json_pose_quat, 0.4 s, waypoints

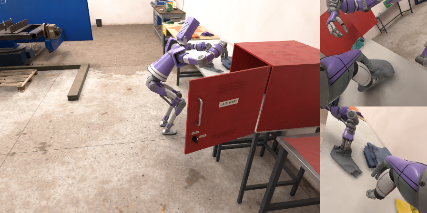R 510 -245 993, 6 7 -100, 64 76 9, 42, tips 15 18 125, 21 75 125, 4 75 126, -12 76 122. L 484 78 841, -4 -20 -98, 16 97 -20, 4, tips 16 -40 123, 21 -58 125, 4 -59 124, -13 -55 122. Base. Camera -467 -2408 1742, 13 86 -50, 99 -15 0
{"right": {"position": [0.510, -0.245, 0.993], "rotation": [0.015, 0.344, 0.938, 0.044], "gripper": 0.042, "thumb": [0.015, 0.018, 0.125], "index": [0.021, 0.075, 0.125], "middle": [0.004, 0.075, 0.126], "ring": [-0.012, 0.076, 0.122]}, "left": {"position": [0.484, 0.078, 0.841], "rotation": [0.010, -0.081, -0.991, 0.102], "gripper": 0.004, "thumb": [0.016, -0.040, 0.123], "index": [0.021, -0.058, 0.125], "middle": [0.004, -0.059, 0.124], "ring": [-0.013, -0.055, 0.122]}, "base": [0.000, 0.000, 0.000]}

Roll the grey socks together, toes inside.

{"right": {"ring": [-0.012, 0.075, 0.122]}, "left": {"position": [0.481, 0.066, 0.850], "rotation": [0.000, -0.061, -0.998, -0.018], "gripper": 0.000, "thumb": [0.016, -0.051, 0.118], "index": [0.021, -0.050, 0.122], "middle": [0.004, -0.055, 0.123]}}
